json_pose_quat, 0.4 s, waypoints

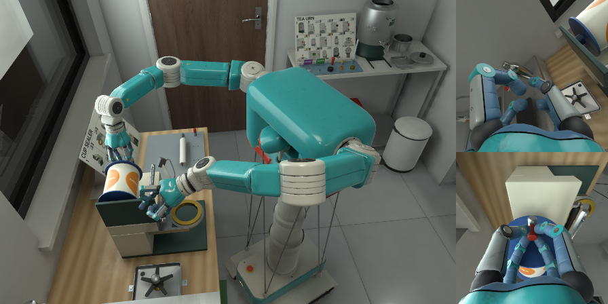R 594 -261 332, 11 23 -97, -36 92 17, 13, tips 0 -13 123, 14 0 123, 0 14 123, -13 0 123. L 605 45 428, 87 -26 -41, -31 -95 -5, 6, tips 0 0 123, 19 0 91, 0 -19 91, -19 0 91. Base. Camera 660 670 1190, -34 -63 -70, -87 49 -3
{"right": {"position": [0.594, -0.261, 0.332], "rotation": [0.073, -0.177, 0.976, 0.103], "gripper": 0.013, "thumb": [0.000, -0.013, 0.123], "index": [0.014, 0.000, 0.123], "middle": [0.000, 0.014, 0.123], "ring": [-0.013, 0.000, 0.123]}, "left": {"position": [0.605, 0.045, 0.428], "rotation": [0.064, 0.828, -0.146, 0.538], "gripper": 0.006, "thumb": [0.000, 0.000, 0.123], "index": [0.019, 0.000, 0.091], "middle": [0.000, -0.019, 0.091], "ring": [-0.019, 0.000, 0.091]}, "base": [0.000, 0.000, 0.000]}

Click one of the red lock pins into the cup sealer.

{"right": {"gripper": 0.021, "thumb": [0.000, -0.016, 0.123], "index": [0.017, 0.000, 0.123], "middle": [0.000, 0.017, 0.123], "ring": [-0.017, 0.000, 0.123]}}
